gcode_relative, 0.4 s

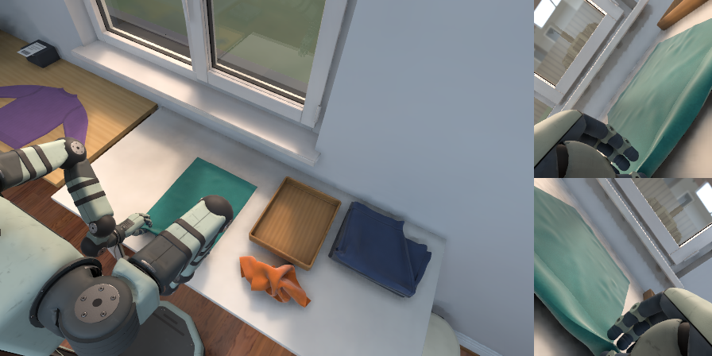R 371 -115 29, 38 -1 -93, 93 6 38, 11, tips 11 26 105, 18 49 105, 3 50 105, -11 50 102. L 347 102 28, 38 1 -93, -93 6 -38, 12, tips 12 -26 105, 18 -50 105, 3 -51 106, -10 -51 102. Base. Camera 87 -461 1028, 55 25 -80, 50 -86 7

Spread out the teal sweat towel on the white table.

T1 G91 G1 X0.0 Y0.3 Z2.5 A0.0 B0.0 C0.0 S15.5
T1 M100 (thumb) 0.7 -1.1 -0.4
T1 M100 (index) 0.1 5.0 0.3
T1 M100 (middle) 1.1 4.7 0.5
T1 M100 (ring) 0.0 5.1 -0.1
T2 G91 G1 X-0.3 Y-0.2 Z2.4 A0.0 B0.0 C0.0 S15.4
T2 M100 (thumb) 0.1 2.4 -0.2
T2 M100 (index) 0.3 -4.5 0.4
T2 M100 (middle) -0.2 -1.7 0.0
T2 M100 (ring) 0.0 -3.5 0.0
